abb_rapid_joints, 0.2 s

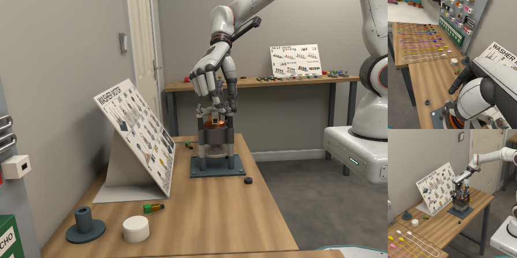R joints 15 7 113 25 76 -97, 518 51 996, -24 24 -94, 71 71 -1, 11, tips 16 41 177, 22 85 178, 9 62 106, -14 57 94, -31 56 84. Torso joints 470. Base. Camera 598 872 1165, 2 -96 -27, -100 0 -6
MoveAbsJ [15.0,6.7,113.3,25.0,75.8,-97.0], vmax, fine, tool0;
g_MoveTo 11.0;
Set_thumb [15.9,41.2,177.3];
Set_index [22.1,85.1,177.9];
Set_middle [8.9,61.9,105.7];
Set_ring [-14.0,56.9,93.7];
Set_little [-30.5,55.6,84.4];
Set_torso [470.4];
Set_base [0.0,0.0,0.0];

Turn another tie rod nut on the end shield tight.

MoveAbsJ [18.1,4.8,115.9,24.6,77.5,-100.3], vmax, fine, tool0;
g_MoveTo 5.1;
Set_thumb [22.9,48.2,176.3];
Set_index [21.7,86.5,178.6];
Set_middle [8.9,62.1,105.4];
Set_little [-30.1,55.6,84.2];
Set_base [0.0,0.2,0.0];
